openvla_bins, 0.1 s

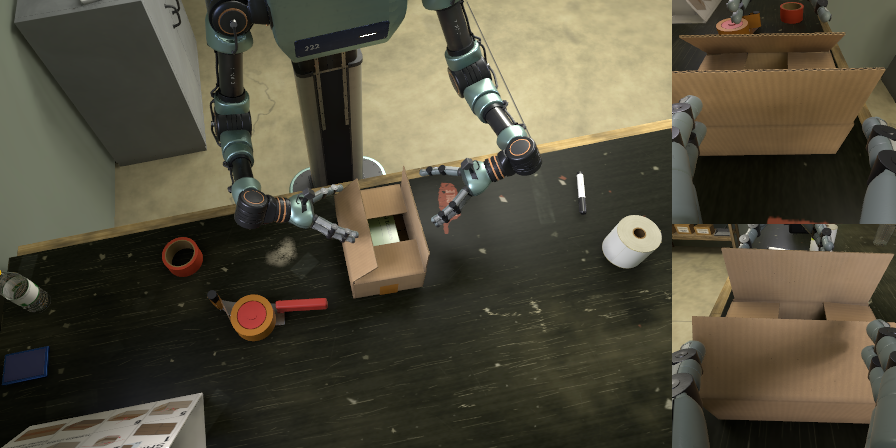R 20 -30 1305, 92 2 40, 21 82 -53, 126, tips 0 -76 146, 12 74 147, -12 74 147. L 240 -71 1318, -85 37 37, -14 -84 53, 126, tips 0 75 145, 12 -74 147, -12 -74 146. Base. Camera 1318, -5 -47 -88

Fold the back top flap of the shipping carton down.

128 128 128 128 128 128 255 128 128 128 128 128 128 128 128 128 128 128 128 128 128 128 255 128 128 128 128 128 128 128 128 128 128 128 128
